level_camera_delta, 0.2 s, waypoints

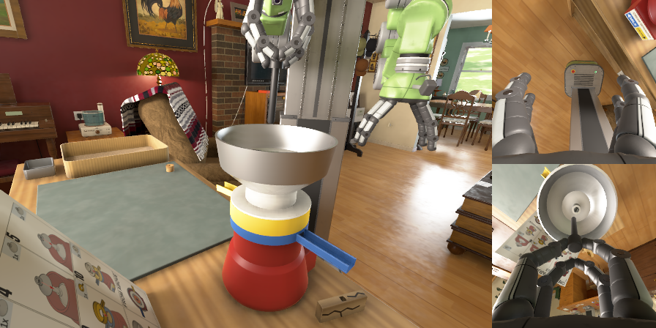R 44 -28 392, -1 97 -24, 100 1 -3, 14, tips 19 -13 145, 18 17 145, -18 5 145, -18 -3 146. L 348 133 561, 0 100 0, -99 0 13, 126, tips 18 74 147, 18 -74 147, -18 -74 147, -18 74 147. Base. Camera 395, 1 34 94, 100 -4 0

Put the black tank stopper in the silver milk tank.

R508529498499500500486t500535477i500451462m500455460r500546457 L500499500500500500500 B500500500
